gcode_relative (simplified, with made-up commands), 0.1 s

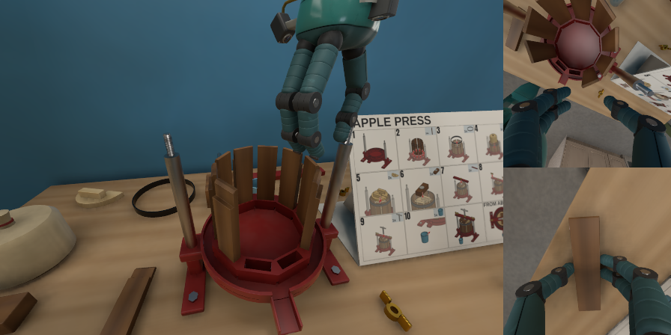R 343 -502 18, -3 2 -100, 69 72 0, 35, tips 0 -27 146, 12 26 147, -12 26 147. L 402 -86 278, -4 -5 -100, 59 -81 2, 48, tips 0 33 145, 12 -32 147, -12 -32 146. Base. Head 0 28. Camera 199 0 344, 88 0 -47, 0 -100 0

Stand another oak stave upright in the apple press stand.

T1 G91 G1 X0.0 Y0.0 Z0.0 A0.0 B0.0 C0.0 S17.9
T1 M100 (thumb) 0.0 12.1 -5.8
T1 M100 (index) 0.0 -9.3 -2.8
T1 M100 (middle) 0.0 -10.2 -3.8
T2 G91 G1 X0.0 Y0.0 Z0.0 A0.0 B0.0 C0.0 S48.1
